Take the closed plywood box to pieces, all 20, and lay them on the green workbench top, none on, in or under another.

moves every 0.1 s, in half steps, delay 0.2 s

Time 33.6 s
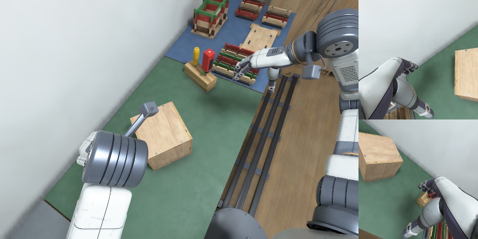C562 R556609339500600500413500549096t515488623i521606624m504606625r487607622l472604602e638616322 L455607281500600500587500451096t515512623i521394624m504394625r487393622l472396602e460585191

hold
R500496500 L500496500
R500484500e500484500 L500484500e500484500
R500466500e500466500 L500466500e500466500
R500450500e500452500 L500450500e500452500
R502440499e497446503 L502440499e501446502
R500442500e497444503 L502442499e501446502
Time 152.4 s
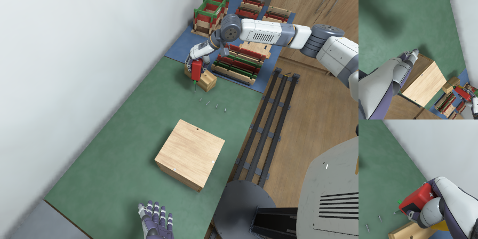C562 R516648393498600499400498509035t522523624i521575626m503571625r488565622l473568609e622605380 L487623258531515594542409501030t555396575i527356597m504346602r482355597l460377585e509594135

R488502476
R485502473
R484502472e487500500
R484502469
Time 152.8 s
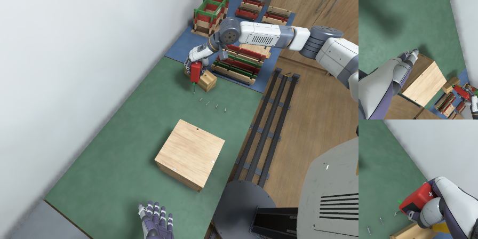C562 R514648390498600499400498509035t522523624i521575626m504571625r488565622l473568609e620606380 L487623258531515594542409501030t555396575i527356597m504346602r482355597l460377585e509594135

R484496469
R483484467
R480458464
R477440461
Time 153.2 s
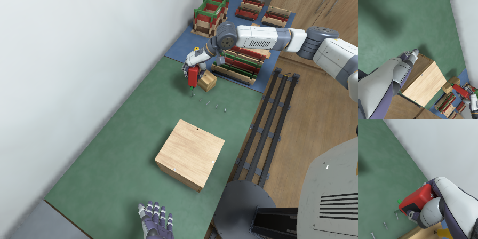C562 R511648384498600499400498509035t522523624i521575626m504571625r488565622l473568609e618607380 L487623258531515594542409501030t555396575i527356597m504346602r482355597l460377585e509594135

R482448470
hold
R500494497
hold
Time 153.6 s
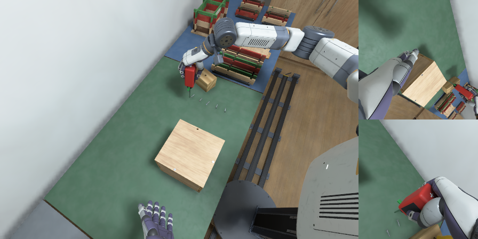C562 R508640378498600499400498509035t522523624i521575626m504571625r488565622l473568609e614605380 L487623258531515594541409501030t555396575i527356597m504346602r482355597l460377585e509594135

Rt500539484m501487495
R502488490
R504474470
R508454445
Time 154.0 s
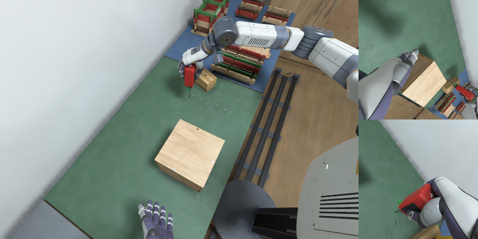C562 R508640378498600499400498509035t522523624i521575626m504571625r488565622l473568609e614605380 L487623258531515594542409501030t555396575i527356597m504346602r482355597l460377585e509594135

R514436424
R518424411
R517418403499500498500
R517420403
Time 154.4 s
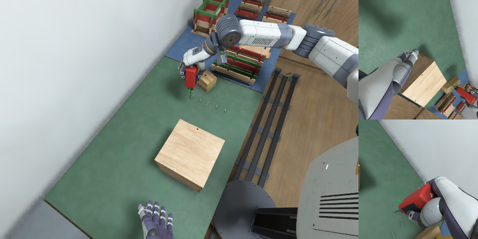C562 R509631367498600499400498509035t522523624i521575626m504571625r488565622l473568609e613603381 L487623258531515594542409501030t555396575i527356597m504346602r482355597l460377585e509594135

R516420405
R517420403
R517418401
R518426398e431468496
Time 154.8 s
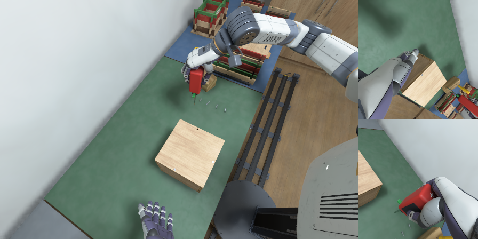C562 R513616349498600499400498509035t522523624i521575626m504571625r488565622l473568609e606600381 L487623258531515594541409501030t555396575i527356597m504346602r482355597l460377585e509594135

R518440392
R520462385
R522480378
R522492375
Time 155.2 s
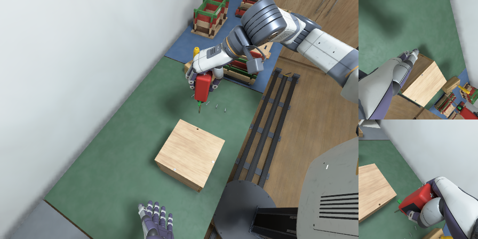C562 R517603327498600499400498509035t522523624i521575626m504571625r488565622l473568609e591595379 L487623258531515594542409501030t555396575i527356597m504346602r482355597l460377585e509594135

R521496377e409460468
R522498378e417426468
R523500383e422402462
R519504399e432420461
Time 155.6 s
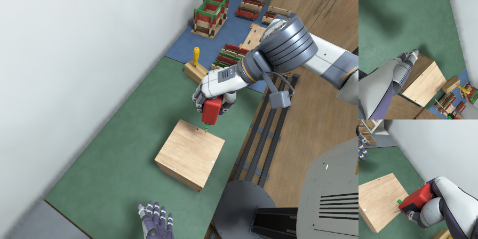C562 R520602306498600499400498509035t522523624i521575626m504571625r488565622l473568609e574588373 L487624258531515594541409501030t555396575i527356597m504346602r482355597l460377585e509594135

R512512429e453442467
R507516462e478470484
R504510486e492484491
Re500494500
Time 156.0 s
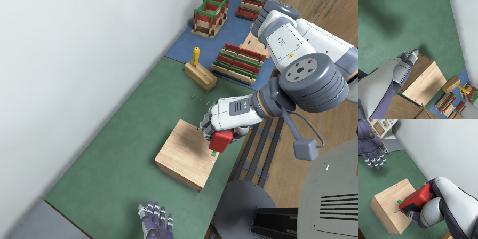C562 R523604288498600499400498509035t522523624i521575626m504571625r488565622l473568609e564575367 L487623258531515594542409501030t555396575i527356597m504346602r482355597l460377585e509594135

hold
hold
R504502499
R507506496
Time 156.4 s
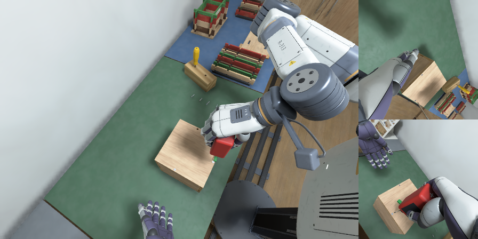C562 R524605288498600499400498509035t522523624i521575626m504571625r488565622l473568609e564575367 L487623258531515594542409501030t555396575i527356597m504346602r482355597l460377585e509594135

R509510498
R504508499
R502508499
R500506500
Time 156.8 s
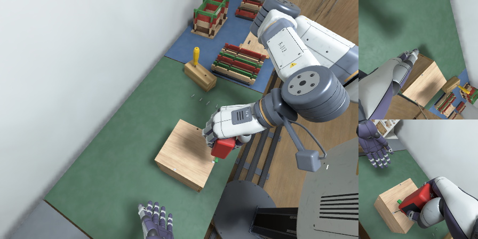C562 R525606287498600498400499509035t522523624i521575626m504571625r488565622l473568609e564576367 L487623258531515594542409501030t555396575i527356597m504346602r482355597l460377585e509594135

R502506499
R500508500
R500510500
R500512500
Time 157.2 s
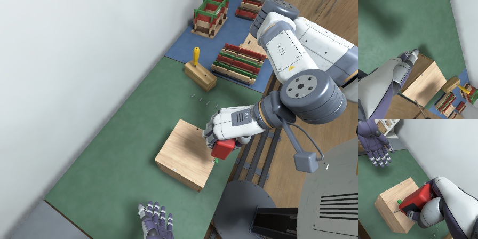C562 R525608287498600498400498509035t522523624i521575626m504571625r488565622l473568609e564577367 L487623258531515594541409501030t555396575i527356597m504346602r482355597l460377585e509594135

R500518500
R500522500
R501522502
R501524502t492538485i501474493
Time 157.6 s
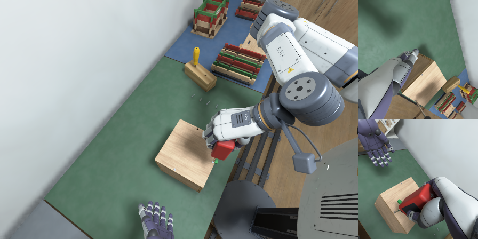C562 R525609287497600498400498510034t527523624i520574626m504569624r488565622l473568609e564578367 L487623258531515594542409501030t555396575i527356597m504346602r482355597l460377585e509594135

Rt490538485m500493498
hold
hold
hold
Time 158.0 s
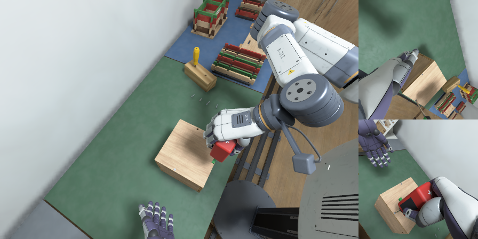C562 R525609287497600498401497511032t532524623i519574625m504566623r488565622l473568609e564578367 L487623258531515594542409501030t555396575i527356597m504346602r482355597l460377585e509594135

hold
R500522503
R500522503
R500522503
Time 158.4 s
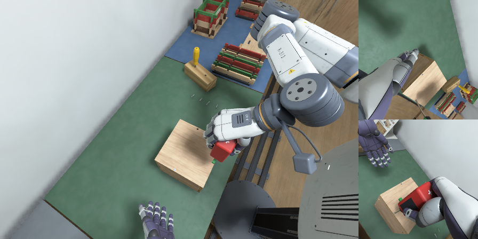C562 R525609287497600498401497510032t532524623i519574625m504566624r488565622l473568609e564578367 L487623258531515594542409501030t555396575i527356597m504346602r482355597l460377585e509594135

hold
R500522503
hold
hold
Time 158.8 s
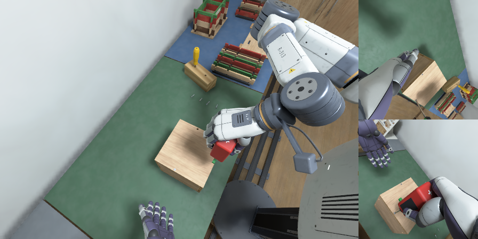C562 R525609287497600498401497510032t532524623i519574625m504566624r488565622l473568609e564578367 L487623258531515594542409501030t555396575i527356597m504346602r482355597l460377585e509594135

hold
hold
hold
R500522503
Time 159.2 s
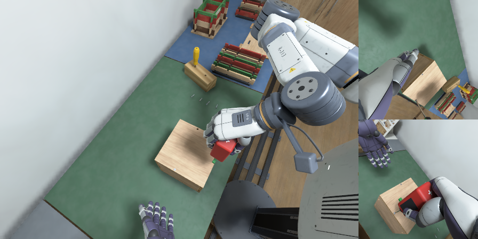C562 R525608287497600498401497510032t532524623i519574625m504567624r488565622l473568609e564577367 L487623258531515594542409501030t555396575i527356597m504346602r482355597l460377585e509594135

R500520503
R498520501
hold
R501520502
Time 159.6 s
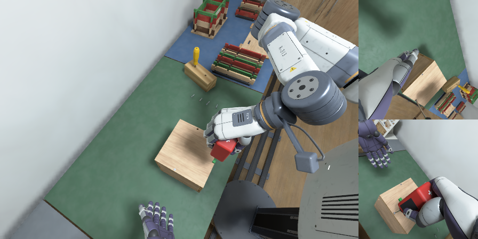C562 R525608287497600498401497510032t531524623i520574625m504567624r488565622l473568609e564577367 L487623258531515594542409501030t555396575i527356597m504346602r482355597l460377585e509594135

R501520502
R500520503
R500520503
R500520503
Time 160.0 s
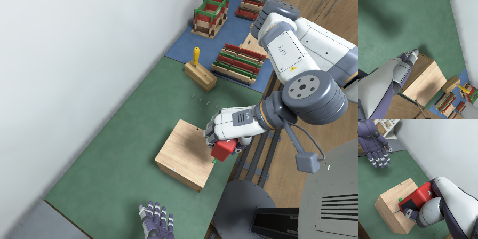C562 R525607287497600498401497510032t530523623i520574625m504567624r488565622l473568609e564577367 L487623258531515594542409501030t555396575i527356597m504346602r482355597l460377585e509594135

R500520503
R498518501
hold
hold
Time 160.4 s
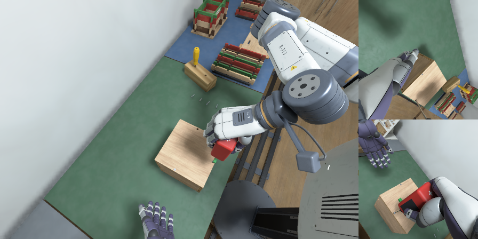C562 R525607287497600498401497510033t530523623i520574625m504568624r488565622l473568609e564577367 L487623258531515594542409501030t555396575i527356597m504346602r482355597l460377585e509594135

R500518503
hold
R500518503
hold
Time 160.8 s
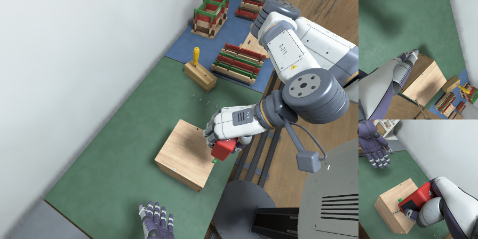C562 R525607287497600498401497510033t528523623i520574625m504568624r488565622l473568609e564576367 L487623258531515594542409501030t555396575i527356597m504346602r482355597l460377585e509594135

R501518502
hold
hold
hold
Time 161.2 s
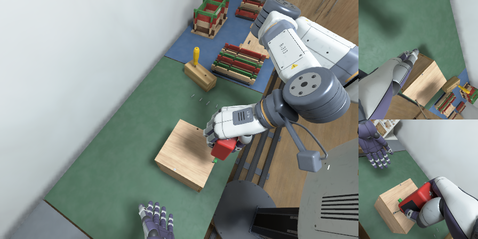C562 R525606287497600498401497510033t527523624i520574626m504569624r488565622l473568609e564576367 L487623258531515594542409501030t555396575i527356597m504346602r482355597l460377585e509594135

R500520503
hold
R498518501
R500510500
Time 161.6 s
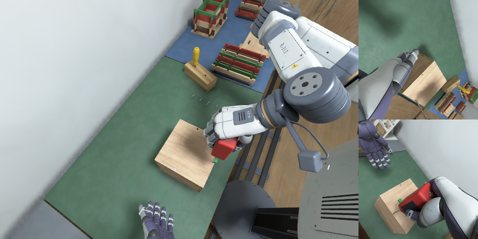C562 R525606287497600498401497510034t526523624i521575626m504569625r488565622l473568609e564576367 L487623258531515594542409501030t555396575i527356597m504346602r482355597l460377585e509594135

R500504500
R498500501
R497498503
R498498501502500499500
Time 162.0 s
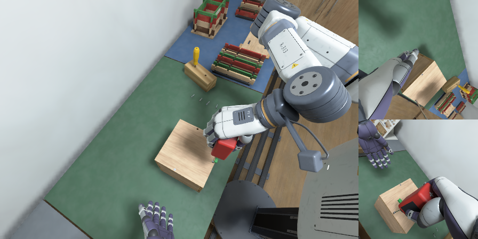C562 R525606287498600498400498510034t524523624i521575626m504570625r488565622l473568609e564576367 L487623258531515594542409501030t555396575i527356597m504346602r482355597l460377585e509594135

R500498497m501487495
R505498496
R506496498
R504496502
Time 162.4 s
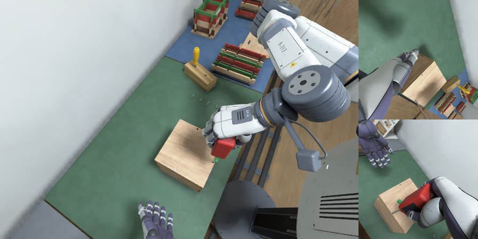C562 R525605287499600499400499510035t522523624i521575626m504572625r488565622l473568609e563575366 L487623258531515594542409501030t555396575i527356597m504346602r482355597l460377585e509594135

R502496506t501538484
R500496506
R497496503
R495496497t502538484
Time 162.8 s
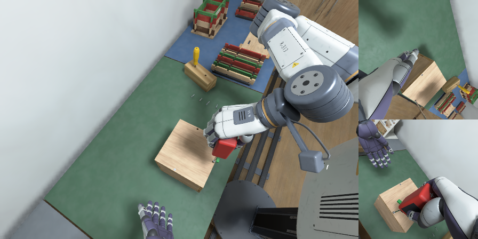C562 R525605288498600499400499510035t522523624i522575626m504572625r488565622l473568609e564575367 L487623258531515594542409501030t555396575i527356597m504346602r482355597l460377585e509594135

R495496494
R500496494
R503496497
R506494500t502538484
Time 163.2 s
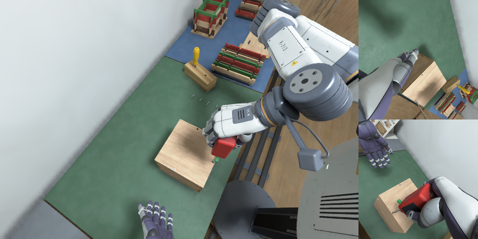C562 R524605287499600499400499509035t523523624i522575626m504571625r488565622l473568609e563574366 L487623258531515594542409501030t555396575i527356597m504346602r482355597l460377585e509594135

R503490503
R500486503
R498482501
R500478500
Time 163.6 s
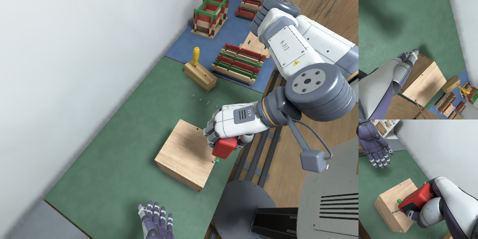C562 R525604287499600499400499509035t524523624i522575626m504571625r488565622l473568609e564574366 L487623258531515594542409501030t555396575i527356597m504346602r482355597l460377585e509594135

R501478502
R511478509
R519482516t502538484i498473492m500488496
R517486514
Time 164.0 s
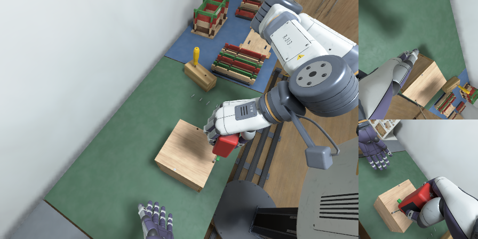C562 R525600288499600499400499509035t525523624i522575626m504571625r488565622l473568609e564572366 L487623258531515594541409501030t555396575i527356597m504346602r482355597l460377585e509594135

hold
hold
hold
hold
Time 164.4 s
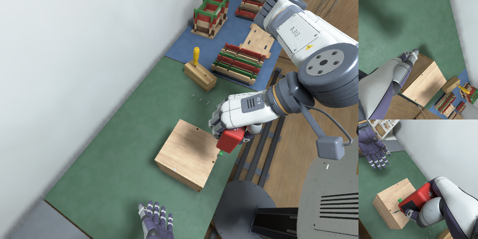C562 R528598290498600499400499510033t528524624i519575626m504569625r488565622l473568609e566571368 L487623258531515594542409501030t555396575i527356597m504346602r482355597l460377585e509594135

hold
R497498524t497538484
R492496552
R483496588
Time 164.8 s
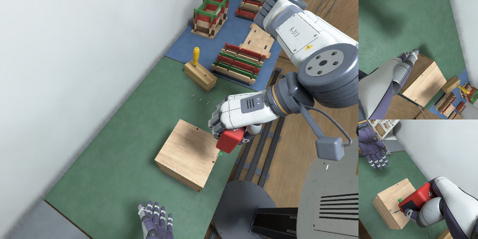C562 R527598290499600499400499509033t528524624i518574626m504569625r488565622l473568609e567571369 L487623258531515594542409501030t555396575i527356597m504346602r482355597l460377585e509594135

R479496608
R477494620
R477494623t496538484
R477500620e600522533
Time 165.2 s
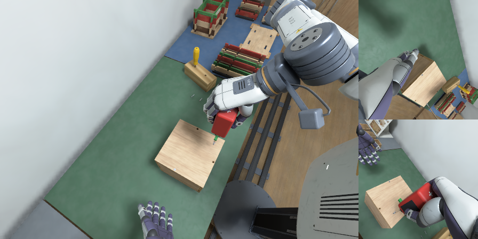C562 R524598306499600499400499509033t528524624i518575626m504569625r488565622l473568609e584577378 L487623258531515594542409501030t555396575i527356597m504346602r482355597l460377585e509594135

R477508620e596520526
R479528616
R480544612
R481560606501500502500
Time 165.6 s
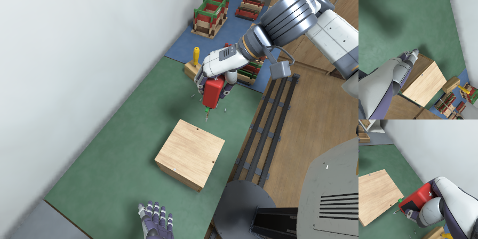C562 R520598329499600499400499509033t527524624i518575626m503569625r488565622l473568609e602581383 L487623258531515594541409501030t555396575i527356597m504346602r482355597l460377585e509594135

R480564602
R480568602t496538484
R481566601
R481566601
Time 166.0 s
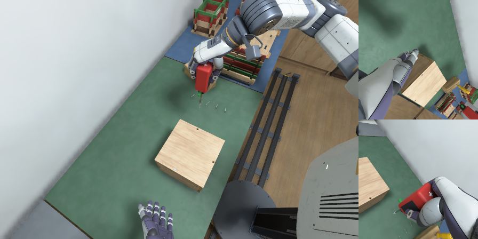C562 R516610350498600499400499509033t527524624i518575626m503569625r488565622l473568609e613587384 L487623258531515594542409501030t555396575i527356597m504346602r482355597l460377585e509594135

R480566602
R480568602
R480566602
R480566602e493514498
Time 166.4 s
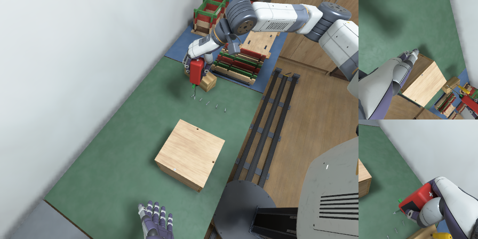C562 R512624372498600499400499509034t526524624i518575626m503570625r488565622l473568609e617591383 L487623258531515594542409501030t555396575i527356597m504346602r482355597l460377585e509594135

R480566602e487514498
R482564595
R484562582
R488554560
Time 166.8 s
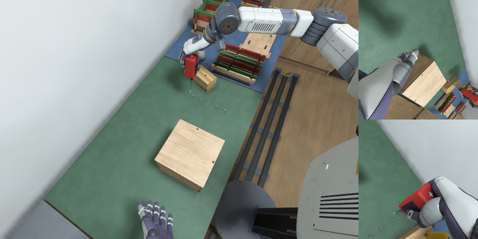C562 R508636389498600499400499509034t526524624i518575626m503570625r488565622l473568609e614594383 L487623258531515594542409501030t555396575i527356597m504346602r482355597l460377585e509594135

R493546532
R498530510
R499516498t496538484i502474492
R497506490
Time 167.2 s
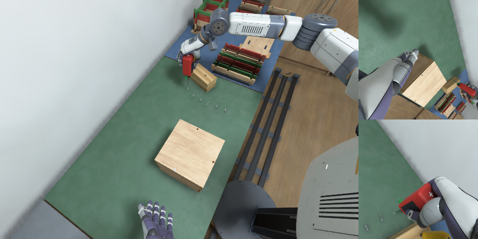C562 R506647399498600499400498509034t526524624i518575626m503570625r488565622l473568609e611598382 L487623258531515594541409501030t555396575i527356597m504346602r482355597l460377585e509594135

R491502484
R488502476
R485500473
R484500472
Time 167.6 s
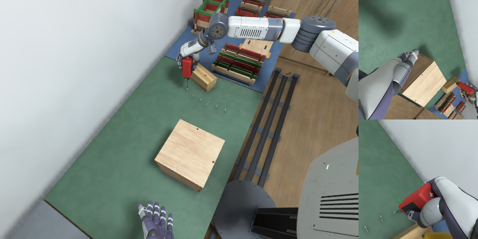C562 R505648398498600499400498509035t523523624i521575626m504571625r488565622l473568609e610599382 L487623258531515594542409501030t555396575i527356597m504346602r482355597l460377585e509594135

R482500470501500502500t500538484i500474493
R482496470
R483486467
R481460463t502538484m500486495
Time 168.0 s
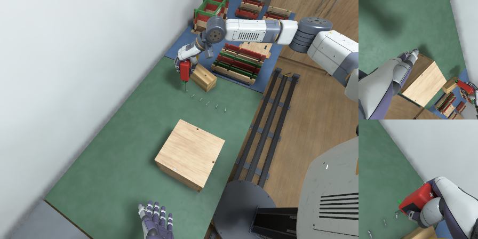C562 R502648391498600500400498509035t522523624i522575626m504571625r488565622l473568609e608600381 L487623258531515594541409501030t555396575i527356597m504346602r482355597l460377585e509594135

R479440460
R485448471
Re491486502
hold
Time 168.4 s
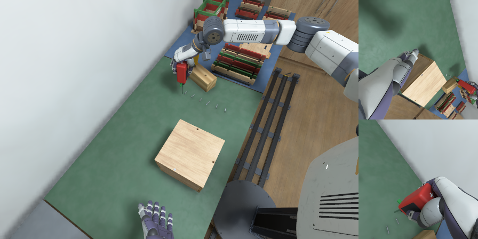C562 R498641386498600500400498509035t523523624i522575626m504571625r488565622l473568609e605598382 L487623258531515594542409501030t555396575i527356597m504346602r482355597l460377585e509594135

R500498503
hold
R498488489t502538484m500487495
R498472470
